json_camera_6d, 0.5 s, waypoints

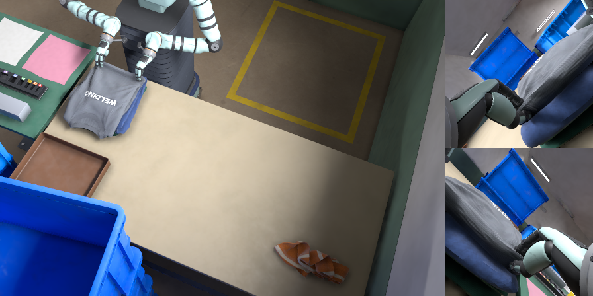R -596 -409 2213, -23 82 53, -31 46 -83, 4, tips 8 25 104, 18 40 105, 3 43 107. L -405 -337 2184, -22 81 54, 30 -47 83, 3, tips 15 -25 104, 18 -41 105, 2 -40 106. Base. Camera 2671, 5 -47 -88
{"right": {"position": [-0.596, -0.409, 2.213], "rotation": [0.923, 0.355, -0.147, -0.308, 0.457, -0.835], "gripper": 0.004, "thumb": [0.008, 0.025, 0.104], "index": [0.018, 0.040, 0.105], "middle": [0.003, 0.043, 0.107]}, "left": {"position": [-0.405, -0.337, 2.184], "rotation": [-0.927, -0.348, 0.142, 0.302, -0.465, 0.832], "gripper": 0.003, "thumb": [0.015, -0.025, 0.104], "index": [0.018, -0.041, 0.105], "middle": [0.002, -0.040, 0.106]}, "base": [0.000, 0.000, 0.000]}

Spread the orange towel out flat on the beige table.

{"right": {"position": [-0.594, -0.414, 2.208], "rotation": [0.927, 0.348, -0.142, -0.301, 0.461, -0.835], "gripper": 0.046, "thumb": [0.012, 0.011, 0.105], "index": [0.017, 0.068, 0.106], "middle": [0.004, 0.068, 0.105]}, "left": {"position": [-0.403, -0.342, 2.179], "rotation": [-0.926, -0.351, 0.136, 0.298, -0.465, 0.834], "gripper": 0.046, "thumb": [0.013, -0.011, 0.104], "index": [0.018, -0.068, 0.105], "middle": [0.004, -0.068, 0.105]}, "base": [0.000, 0.000, 0.000]}
